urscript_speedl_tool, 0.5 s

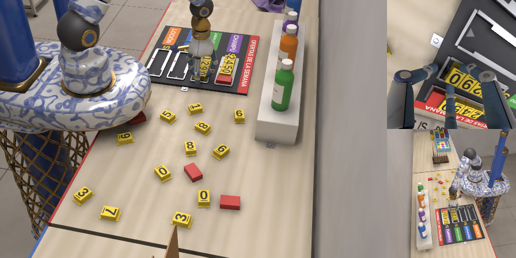R 22 909 1261, -1 100 0, 24 0 97, 47, tips 0 -39 147, 26 11 149, -25 11 149. Base. Camera 945, 0 68 73, 100 0 0

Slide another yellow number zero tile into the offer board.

speedl(in_tool([0.001, 0.041, 0.000, 0.00, 0.00, 0.00]), a=5)
rq_move(197)
set_thumb([0.000, 0.000, 0.000])
set_index([0.000, 0.000, 0.000])
set_middle([0.000, 0.000, 0.000])
set_base([0.000, 0.000, 0.000])
